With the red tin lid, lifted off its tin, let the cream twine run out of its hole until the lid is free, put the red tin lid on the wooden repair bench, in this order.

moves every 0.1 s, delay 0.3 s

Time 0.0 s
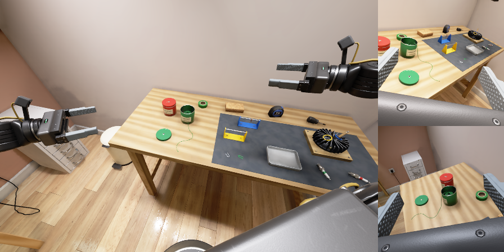C545 R567558365418519554555496584110e639591289 L423583340589512545546495411110e362603253

hold
R497506501
R493515504
R486525509
R479533513
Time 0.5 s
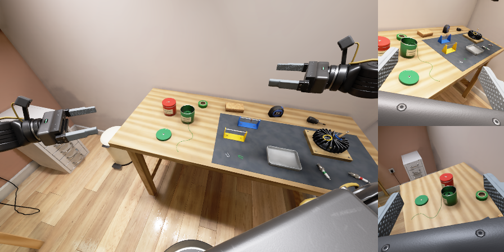C545 R567558365418519554555496584110e639591289 L423583340589512545546495411110e362603253

R472537517
R467537520
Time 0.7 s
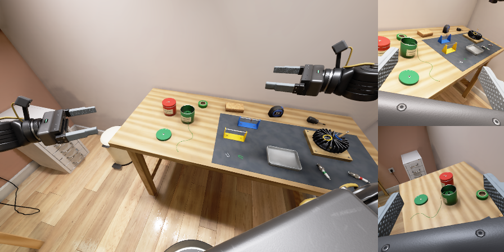C545 R565562366418519554555496584110e639593289 L423583340589512545546495411110e362603253

R463535523499501499500
R460532525
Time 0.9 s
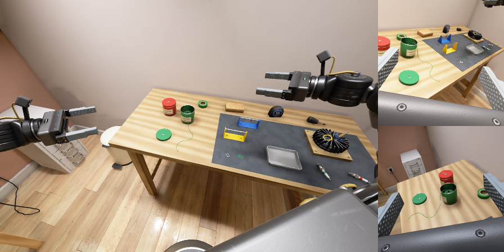C545 R560569369418519554555496584110e637596290 L423583340589512545546495411110e362603253

R458529527499502499500e473516529
R457526527498502498500e467518532
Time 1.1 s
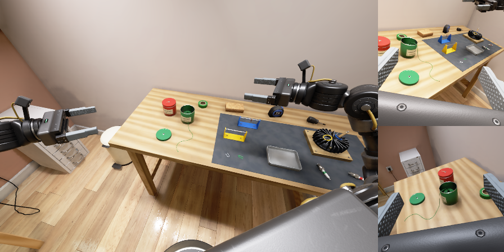C545 R553577374418519554555496584110e634599292 L423583340588512545546495411110e362603253

R456524527497503498500
R456522528497503497500
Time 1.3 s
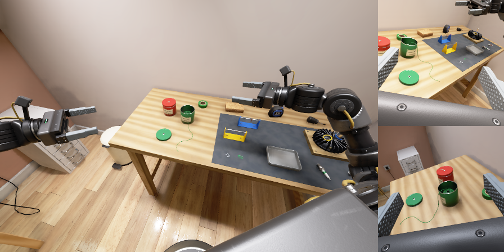C545 R545583379419521555555497583110e631602296 L423583340588512545546495411110e362603253

R456521528496504497500
R455519529495505496500
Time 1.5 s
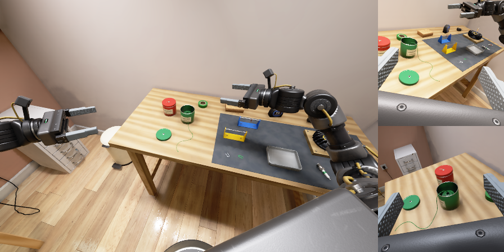C545 R536589385420523555556497583110e624605303 L423583340588512545546495411110e362603253

R455518529494505495500
R454518530494506494500
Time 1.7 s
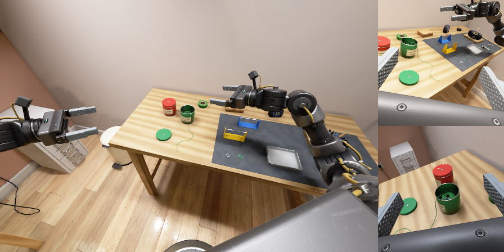C545 R527593391422525557558498581110e616608310 L423583340588512545546495411110e362603253

R454517530493507493500
R455517529491508493500e445493531
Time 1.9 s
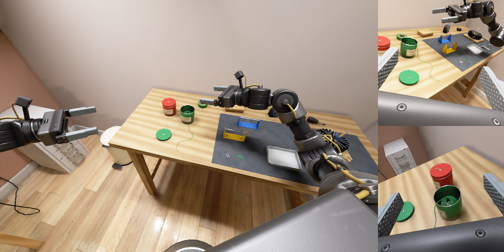C545 R518597397424530558561500579110e607610316 L423583340588512545546495411110e362603253

R455516530490509492500e442487531
R455516529489510491500e441481529
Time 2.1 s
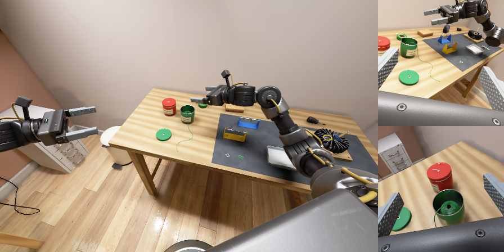C545 R508601403428536559564501577110e598610323 L423583340588512545546495411110e362603253

R457515529488511490500e439475527
R459515528487511489500
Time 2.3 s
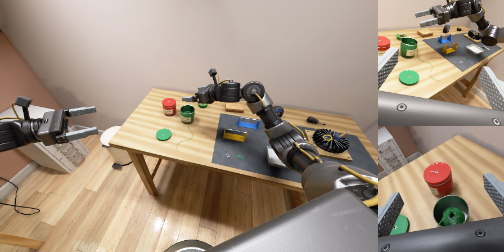C545 R499605409433543561568502573110e587609330 L423583340588512545546495411110e362603253

R461515526487512489500
R464514523487512489500
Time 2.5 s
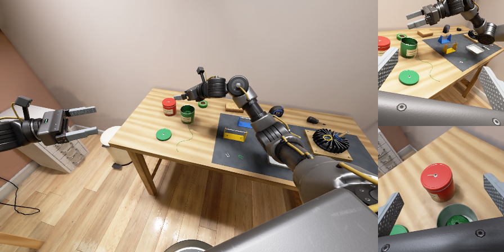C545 R490608415440552561573503568110e575605336 L423583340588512545546495411110e362603253

R469513519488511489500
R475512516489510490500
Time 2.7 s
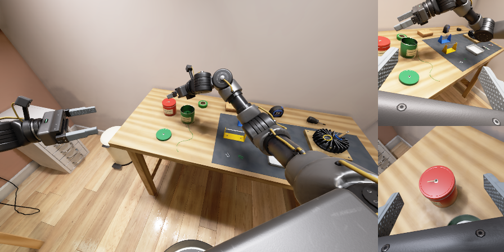C545 R481611421449562560578504563110e563599341 L423583340588512545546495411110e362603253

R482511512492508492500
R489508507494506494500
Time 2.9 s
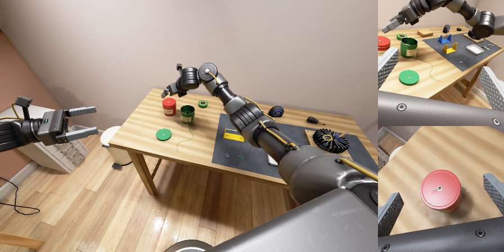C545 R474615426459571557583503556110e550591344 L423583340588512545546495411110e362603253

R495505504496504497500
hold
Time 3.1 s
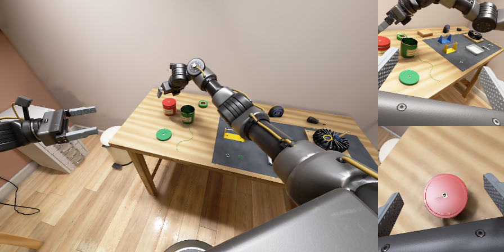C545 R469617429467577554586502550110e539582346 L423583340589512545546495411110e362603253

hold
hold
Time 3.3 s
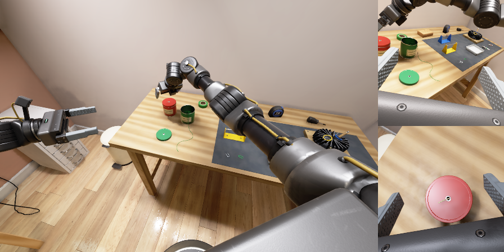C545 R468619430472580552588500547110e531575345 L423583340589512545546495411110e362603253

hold
R501506498
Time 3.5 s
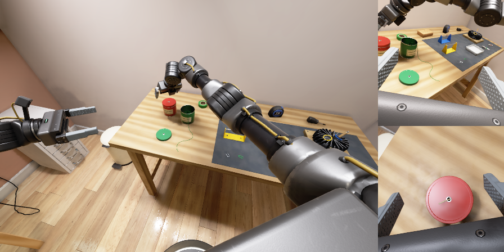C545 R467619430472581552589500546110e528573345 L423583340589512545546495411110e362603253

R503512497
R505519497500500499500
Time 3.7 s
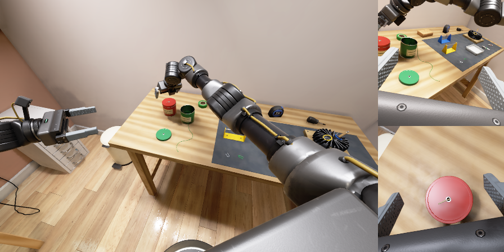C545 R467619430472581552589500546110e528573345 L423583340589512545546495411110e362603253

R505521499500500499492
R503521499
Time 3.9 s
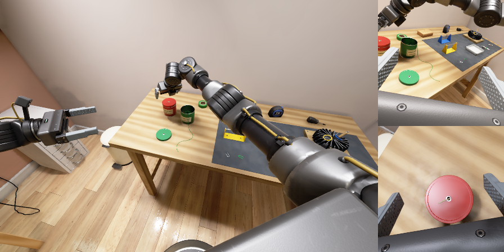C545 R468621430473581552589500546110e529574345 L423583340589512545546495411110e362603253

R502517499
R501512499
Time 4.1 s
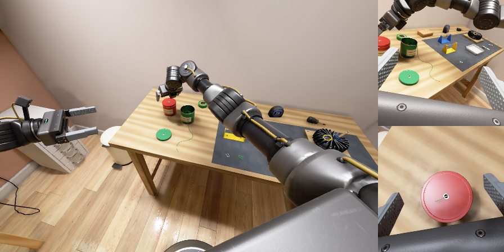C545 R468625429473581552589500546110e530577345 L423583340589512545546495411110e362603253

R501508500
R500503500
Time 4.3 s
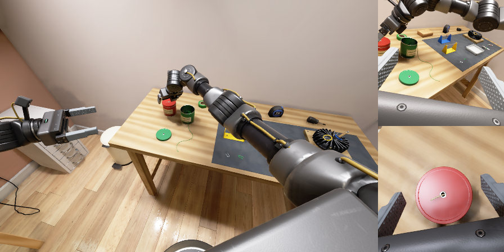C545 R469629429473581552589500546102e530579344 L423583340589512545546495411110e362603253

hold
hold
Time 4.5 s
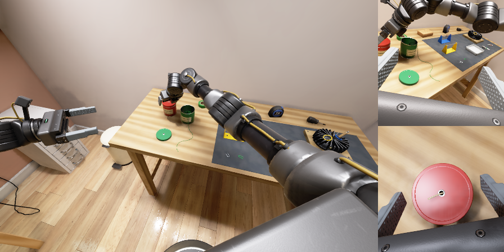C545 R469631429473581552589500546102e531581344 L423583340589512545546495411110e362603253

hold
R500500500501500500475
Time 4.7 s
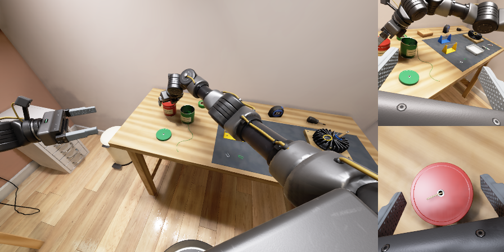C545 R469632429473581552589500546102e530581344 L423583340589512545546495411110e362603253

hold
hold
hold
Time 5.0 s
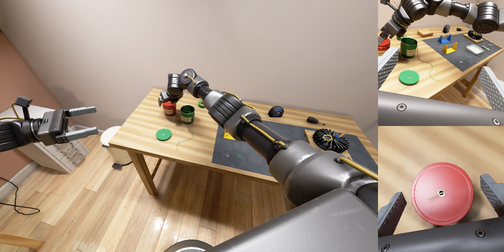C545 R469632429473581552589500546102e530581344 L423583340589512545546495411110e362603253

hold
hold
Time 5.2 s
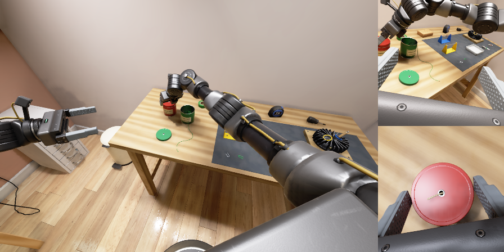C545 R469632429473581553589499546083e531582344 L423583340589512545546495411110e362603253

R500498500
R500496500500500500490
R500491500
R500487500
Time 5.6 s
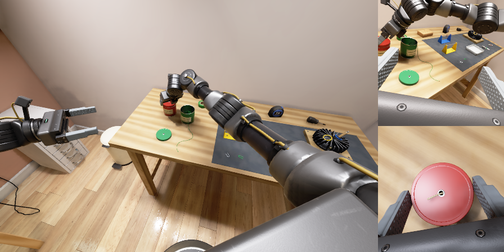C545 R469632429473581553589499546083e531582344 L423583340589512545546495411110e362603253

R500483500
R500480499
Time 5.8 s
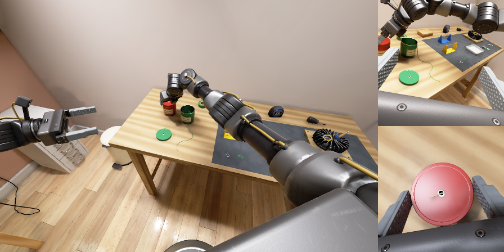C545 R469631429473581553589499546083e531581344 L423583340589512545546495411110e362603253

R500480499
R501483500
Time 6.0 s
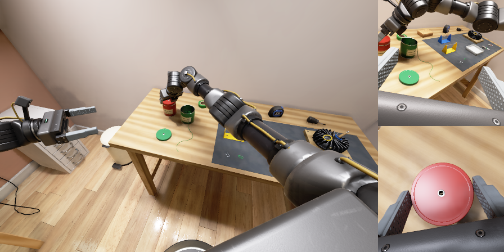C545 R469628429473581553589499546083e531580344 L423583340589512545546495411110e362603253

R501488500
hold
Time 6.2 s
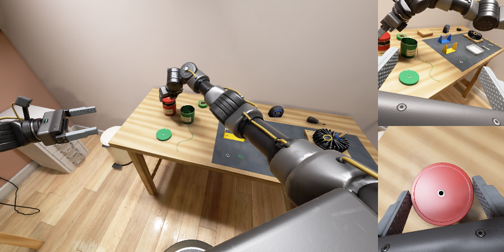C545 R469624429473581553589499546083e531578345 L423583340589512545546495411110e362603253

hold
hold
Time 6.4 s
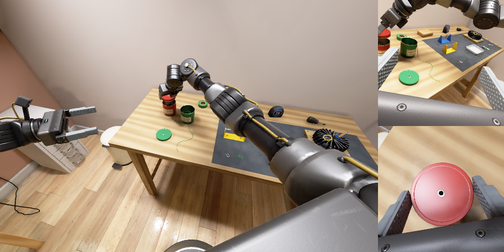C545 R469620429473581553589499546083e531577345 L423583340589512545546495411110e362603253

R493500494500499500500
R486500488500498500500e496507497
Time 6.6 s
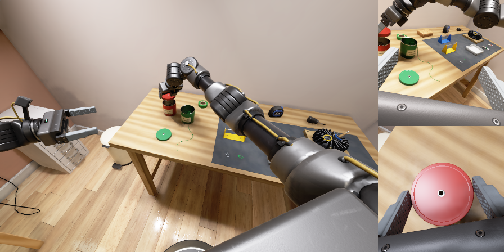C545 R469620429473581553589499546083e531576346 L423583340589512545546495411110e362603253

R479500481500497500500e493511495
R476500478499496500500e491511494
R471501474499495500500e488510493
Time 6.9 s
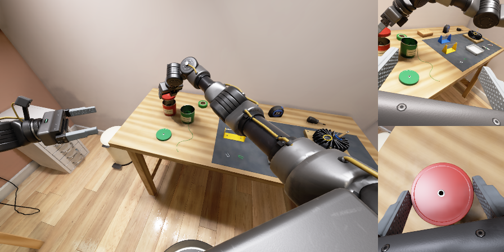C545 R468620428473581552588499547083e531576345 L423583340589512545546495411110e362603253

R467504471500494500500e487508493
R465507470500494501500e486509492
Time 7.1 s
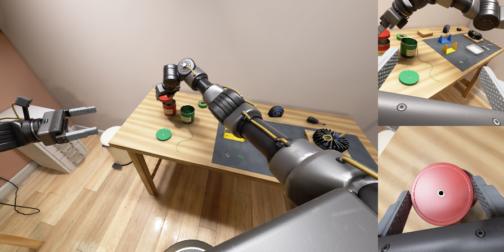C545 R464620425472581552587499548083e530578344 L423583340589512545546495411110e362603253

R466512470499494501500e486512490
R470520472499494500500
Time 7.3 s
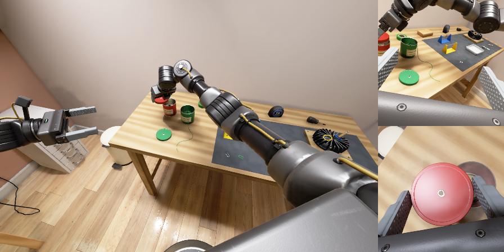C545 R459620419470581550586500551083e527580343 L423583340589512545546495411110e362603253

R474527476500494500500
R480535482500494500500
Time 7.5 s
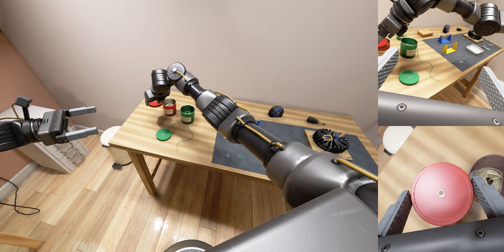C545 R451621413468581549583500555083e524582341 L423583340589512545546495411110e362603253

R486538487500495501500
R492537492500497501500
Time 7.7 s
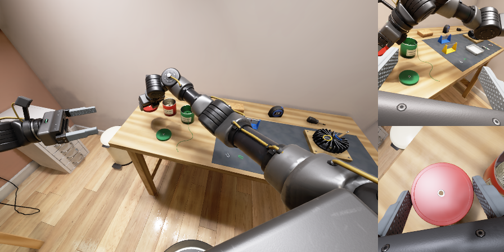C545 R445625408466581547581500559083e521585339 L423584340589512545546495411110e362603253

R496532496
R499525498
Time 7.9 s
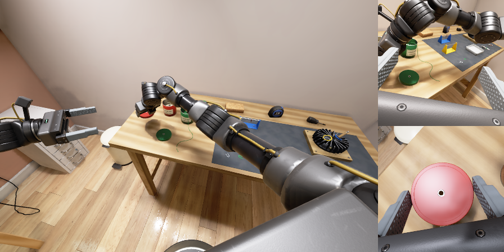C545 R440632404464581546579500562083e520588337 L423584340589512545546495411110e362603253

R500519499
R500512500
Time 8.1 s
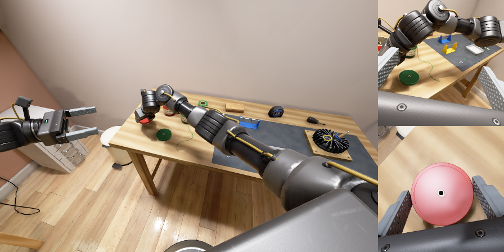C545 R438640402462581545577501564083e519592336 L423584340589512545546495411110e362603253

R500506500
hold
